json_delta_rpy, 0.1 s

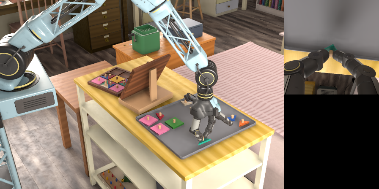R 678 -337 62, 1 0 -100, 97 22 1, 6, tips 0 -17 177, 30 126 156, 0 12 179, -30 126 156. Base. Camera -34 -1352 983, 35 79 -51, 90 -43 -4

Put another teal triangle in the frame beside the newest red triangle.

{"arm": {"position": {"x": 7.1, "y": 11.0, "z": 10.3}, "grip": 0.00}}
